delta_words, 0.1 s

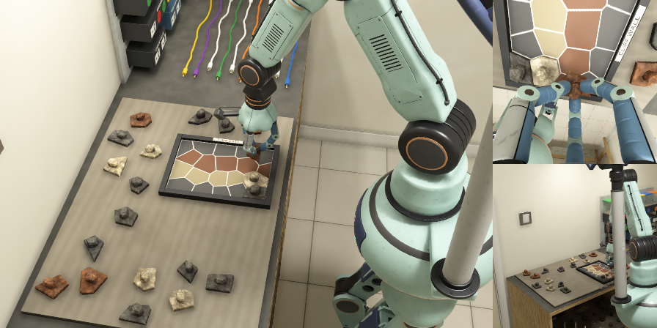R 33 1055 1038, -1 100 1, 43 0 90, 15, tips 0 -15 145, 15 8 145, -13 8 146. Base. Camera 1145, 1 73 68, 100 -1 0

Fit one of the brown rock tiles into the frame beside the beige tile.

R right 22 down 3 near 12 tipnear 1 cw 2 close 15t500511494i488493493m515491491 B500500500
